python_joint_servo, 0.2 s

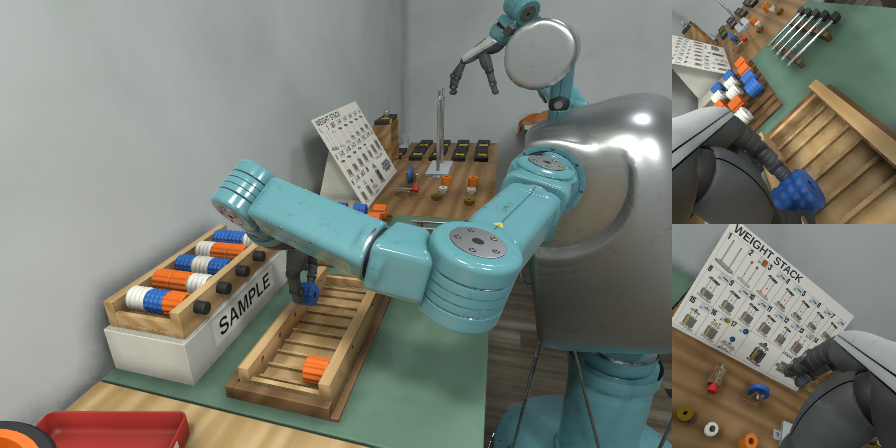R joints 138 60 -56 116 99 -116 57, 440 -282 316, 0 0 -100, 100 0 0, 96, tips 15 -12 123, 21 106 124, 4 106 125. L joints 124 97 -90 92 125 -94 -72, 419 491 90, 1 -1 -100, -29 96 -1, 17, tips 15 -25 124, 15 -70 125, 7 -45 62. Torso joints 104. Base. Camera -10 939 447, 58 -73 -37, -80 -60 -7
right.servo_j([2.415, 1.045, -0.970, 2.029, 1.719, -2.025, 0.996])
right.gripper.move(0.096)
right.move_thumb(0.015, -0.012, 0.123)
right.move_index(0.021, 0.106, 0.124)
right.move_middle(0.004, 0.106, 0.125)
left.servo_j([2.170, 1.691, -1.575, 1.605, 2.185, -1.637, -1.260])
left.gripper.move(0.017)
left.move_thumb(0.015, -0.025, 0.124)
left.move_index(0.015, -0.070, 0.125)
left.move_middle(0.007, -0.045, 0.062)
torso.move(0.104)
base.move(0.000, 0.000, 0.000)

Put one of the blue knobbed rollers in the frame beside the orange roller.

right.servo_j([2.409, 1.044, -0.967, 2.030, 1.717, -2.026, 0.995])
left.servo_j([2.198, 1.724, -1.576, 1.462, 2.157, -1.763, -1.390])
left.gripper.move(0.002)
left.move_thumb(0.017, -0.047, 0.118)
left.move_index(0.018, -0.048, 0.119)
